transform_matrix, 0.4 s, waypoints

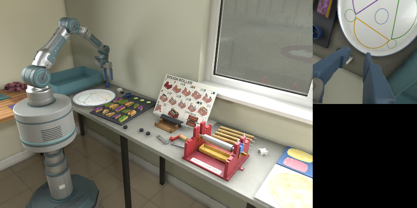R 310 -550 136, -1 0 -100, 85 53 -1, 39. Base. Camera -1578 133 838, 76 -48 -43, -53 -85 0
matrix: -0.527 0.850 -0.011 0.310 0.850 0.527 0.002 -0.550 0.008 -0.008 -1.000 0.136; gripper: 0.039
base: 0.000 0.000 0.000

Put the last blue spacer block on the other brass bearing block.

matrix: -0.624 0.781 -0.007 0.457 0.781 0.624 0.000 -0.592 0.004 -0.005 -1.000 0.086
